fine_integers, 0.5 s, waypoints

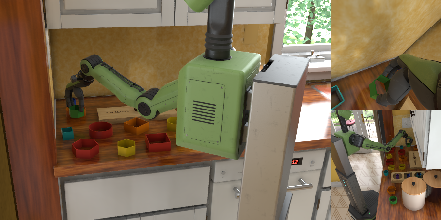R 717 -292 87, 0 0 -100, 94 -33 0, 50, tips 15 12 125, 24 75 126, 6 78 125, -10 41 57. Base. Camera -222 901 710, 38 -84 -39, -91 -42 2
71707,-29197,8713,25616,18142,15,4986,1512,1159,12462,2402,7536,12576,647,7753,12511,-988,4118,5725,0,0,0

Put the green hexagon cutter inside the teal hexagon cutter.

65596,-38777,8997,28219,13811,-35,3501,1528,2458,12359,2268,6815,12481,632,7145,12394,-990,4302,5543,-6,0,1
